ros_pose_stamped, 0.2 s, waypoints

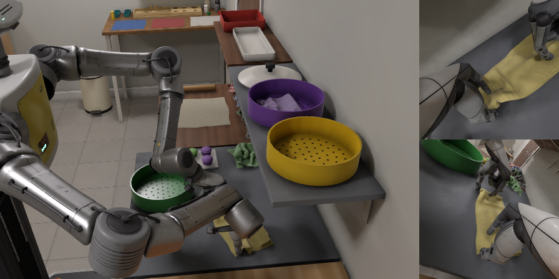R 657 -193 16, 1 0 -100, 14 99 0, 19, tips 14 26 134, 16 75 135, 7 47 80, -11 44 71. L 608 -20 16, 0 0 -100, -97 -26 0, 21, tips 14 -25 134, 17 -78 135, 7 -47 80, -11 -43 72. Base. Camera 524 -1027 919, 6 84 -54, 100 -9 -3
right_pose: {position: {x: 0.6565, y: -0.1925, z: 0.0161}, orientation: {x: 0.070, y: 0.998, z: 0.002, w: 0.003}}
right_gripper: {position: 0.0191}
right_thumb: {thumb_x: 0.0145, thumb_y: 0.0258, thumb_z: 0.1342}
right_index: {index_x: 0.0163, index_y: 0.0752, index_z: 0.1353}
right_middle: {middle_x: 0.0071, middle_y: 0.0471, middle_z: 0.0804}
right_ring: {ring_x: -0.0106, ring_y: 0.0438, ring_z: 0.0715}
left_pose: {position: {x: 0.6075, y: -0.0204, z: 0.0161}, orientation: {x: -0.793, y: 0.610, z: 0.002, w: 0.001}}
left_gripper: {position: 0.0214}
left_thumb: {thumb_x: 0.0143, thumb_y: -0.0248, thumb_z: 0.1342}
left_index: {index_x: 0.0166, index_y: -0.0778, index_z: 0.1350}
left_middle: {middle_x: 0.0067, middle_y: -0.0469, middle_z: 0.0798}
left_ring: {ring_x: -0.0107, ring_y: -0.0434, ring_z: 0.0717}
base: {forward: 0.0000, left: 0.0000, turn_left: 0.000}

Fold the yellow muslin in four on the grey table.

right_pose: {position: {x: 0.6563, y: -0.1937, z: 0.0120}, orientation: {x: 0.070, y: 0.998, z: 0.000, w: 0.002}}
right_gripper: {position: 0.0055}
right_thumb: {thumb_x: 0.0155, thumb_y: 0.0368, thumb_z: 0.1322}
right_index: {index_x: 0.0173, index_y: 0.0652, index_z: 0.1333}
right_middle: {middle_x: 0.0071, middle_y: 0.0471, middle_z: 0.0764}
right_ring: {ring_x: -0.0106, ring_y: 0.0438, ring_z: 0.0686}
left_pose: {position: {x: 0.6071, y: -0.0211, z: 0.0160}, orientation: {x: -0.793, y: 0.610, z: 0.003, w: 0.001}}
left_gripper: {position: 0.0106}
left_thumb: {thumb_x: 0.0153, thumb_y: -0.0348, thumb_z: 0.1322}
left_index: {index_x: 0.0176, index_y: -0.0698, index_z: 0.1340}
left_middle: {middle_x: 0.0067, middle_y: -0.0469, middle_z: 0.0758}
left_ring: {ring_x: -0.0107, ring_y: -0.0434, ring_z: 0.0686}
base: {forward: -0.0001, left: 0.0000, turn_left: 0.000}
